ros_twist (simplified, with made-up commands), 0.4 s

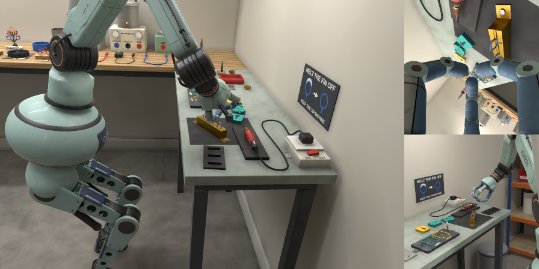R 432 -229 103, 42 63 -65, -91 33 -27, 12, tips 0 -14 133, 13 7 133, -12 7 133. Base. Camera 243 -1091 462, 13 88 -46, 99 -12 6

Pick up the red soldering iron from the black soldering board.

twist: {linear: {x: 0.051, y: -0.049, z: 0.063}, angular: {x: -0.63, y: 0.22, z: 0.26}}
gripper: {position: 0.012}
thumb: {thumb_x: 0.000, thumb_y: 0.000, thumb_z: 0.000}
index: {index_x: 0.000, index_y: 0.000, index_z: 0.000}
middle: {middle_x: 0.000, middle_y: 0.000, middle_z: 0.000}
cmd_vel: {linear: {x: 0.000, y: 0.000}, angular: {z: 0.000}}
